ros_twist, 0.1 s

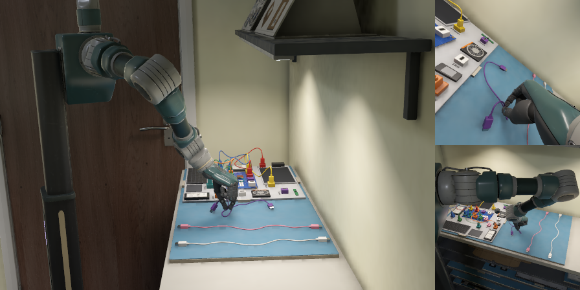R 365 -352 41, -1 -2 -100, 90 -43 0, 0, tips 16 46 123, 16 61 125, 7 44 67, -10 41 60, -21 41 54. Camera -222 -1780 593, 36 91 -23, 93 -37 -3

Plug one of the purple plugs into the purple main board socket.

twist: {linear: {x: 0.000, y: 0.000, z: 0.000}, angular: {x: 0.00, y: 0.00, z: 0.00}}
gripper: {position: 0.008}
thumb: {thumb_x: -0.009, thumb_y: -0.066, thumb_z: -0.001}
index: {index_x: -0.008, index_y: 0.027, index_z: -0.001}
middle: {middle_x: -0.010, middle_y: 0.019, middle_z: 0.037}
ring: {ring_x: 0.000, ring_y: 0.000, ring_z: 0.014}
little: {little_x: 0.000, little_y: 0.000, little_z: 0.000}
